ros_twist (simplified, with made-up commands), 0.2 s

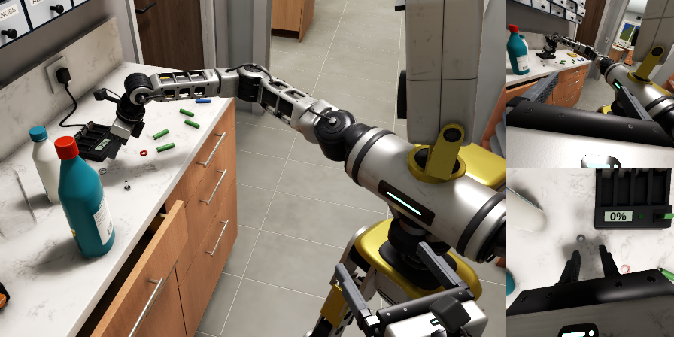R 405 -674 63, 34 -30 -89, -66 -75 0, 35. L 325 101 300, -38 -92 -7, -92 38 4, 110. Camera 683 268 748, -48 -61 -63, -79 62 1

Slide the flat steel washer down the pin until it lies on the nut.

right_twist: {linear: {x: 0.085, y: 0.001, z: -0.010}, angular: {x: -0.02, y: -0.03, z: -0.18}}
right_gripper: {position: 0.035}
left_twist: {linear: {x: 0.000, y: 0.000, z: 0.000}, angular: {x: 0.00, y: 0.00, z: 0.00}}
left_gripper: {position: 0.110}
